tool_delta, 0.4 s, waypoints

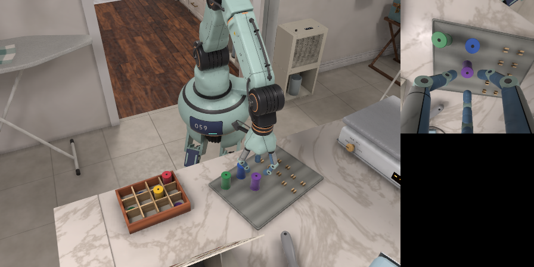R 162 776 741, 0 100 1, 95 0 32, 45, tips 0 -30 147, 26 15 147, -27 16 147. Base. Camera 882, -1 65 76, 100 2 0

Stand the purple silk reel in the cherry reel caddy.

R501501547500500500501i500500500m500500500 B500500500
